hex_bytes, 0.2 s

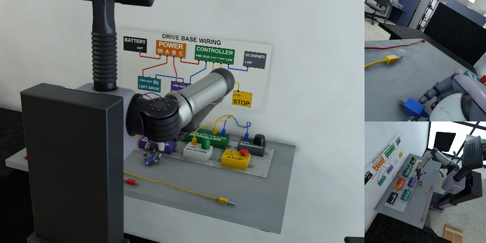R -82 715 1342, -27 92 -28, -94 -19 27, 14, tips 12 21 105, 13 58 106, 5 37 62, -8 34 56. Base. Camera 735, 2 38 92, 100 -5 0

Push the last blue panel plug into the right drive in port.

800800800800800800F0F7FF8278008017D9800800800800800800800800800800
